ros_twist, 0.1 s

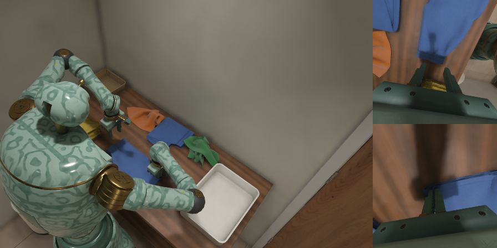R 379 -161 24, 0 -1 -100, -100 5 0, 2. L 353 108 163, 0 -1 -100, -100 0 0, 44. Base. Camera -179 -615 1249, 57 34 -75, 61 -78 10

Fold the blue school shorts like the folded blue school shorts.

right_twist: {linear: {x: 0.015, y: -0.003, z: 0.034}, angular: {x: 0.00, y: 0.00, z: 0.00}}
right_gripper: {position: 0.000}
left_twist: {linear: {x: 0.000, y: 0.000, z: 0.000}, angular: {x: 0.00, y: 0.00, z: 0.00}}
left_gripper: {position: 0.044}
cmd_vel: {linear: {x: 0.000, y: 0.000}, angular: {z: 0.00}}
